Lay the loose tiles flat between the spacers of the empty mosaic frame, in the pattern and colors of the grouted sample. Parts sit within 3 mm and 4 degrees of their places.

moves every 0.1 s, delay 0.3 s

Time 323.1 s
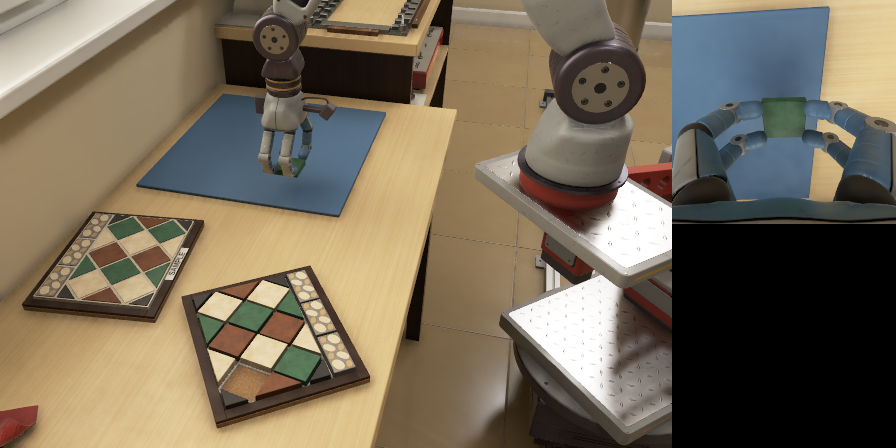C536 R477651505500600500472500404039t519472630i518528630m482528630r482473630e533512496

R497499456499502500500
R497500457
R497500456500501500500
R497500456500501500500
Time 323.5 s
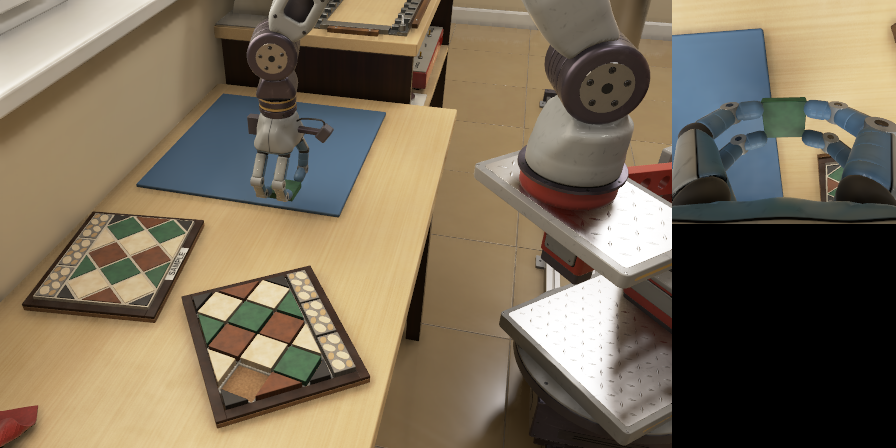C536 R476651485500600500470500405039t519473630i518528630m482527630r482473630e532512485

R497500456500502500500
R497500457
R497500456499501500500
R497499456499501500500
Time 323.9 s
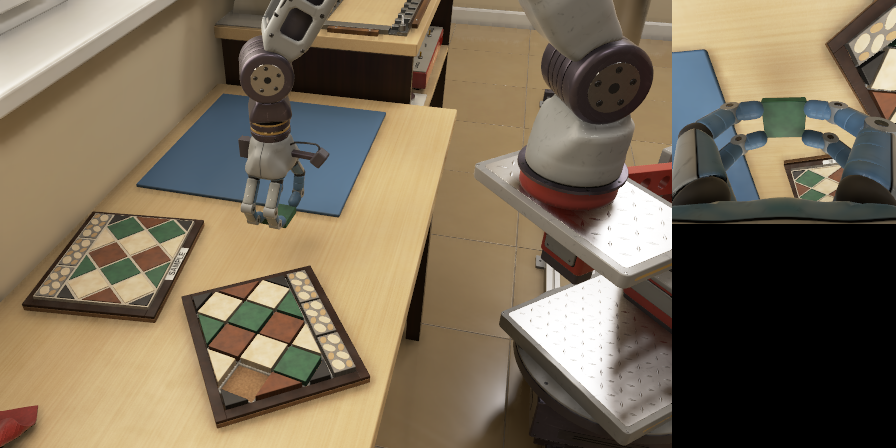C536 R475651469500600501468501405039t519473630i518528630m482527630r482473630e532513475

R497500456
R497500456500501500500
R497500456500502500500
R497499456
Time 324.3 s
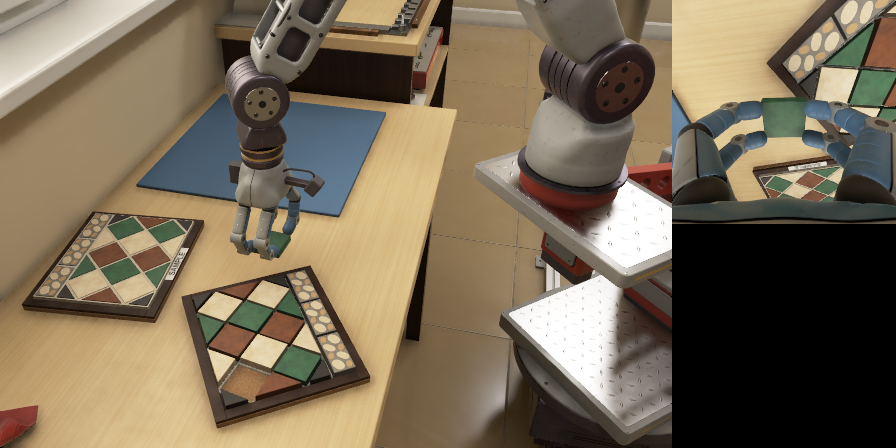C536 R473651447500600500466500406039t519473630i518528630m482528630r482473630e531515465

R497500457499501500500
R497500457499501500500
R497500456500502500500
R497501456
